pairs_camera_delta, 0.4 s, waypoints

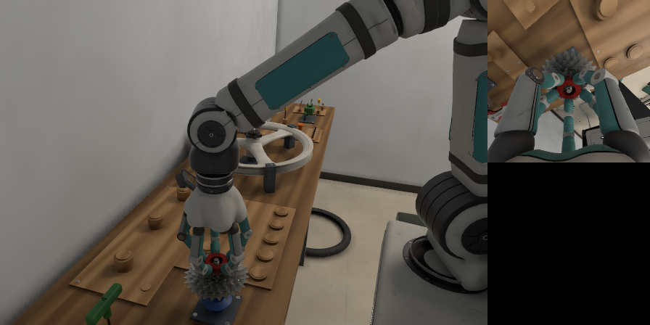R -50 171 638, -2 90 44, 98 11 -19, 38, tips 0 -26 145, 24 -9 146, 16 22 145, -16 22 145, -25 -8 146. Camera 553, 2 -90 -44

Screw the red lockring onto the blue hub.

position x=+0 y=+1 z=+0 rotation rx=-0.7 ry=+32.0 rz=+15.6 grip=-21 thumb thumb_x=+0 thumb_y=+11 thumb_z=-5 index index_x=-18 index_y=+6 index_z=-10 middle middle_x=-11 middle_y=-15 middle_z=-8 ring ring_x=+11 ring_y=-15 ring_z=-8 little little_x=+19 little_y=+6 little_z=-10
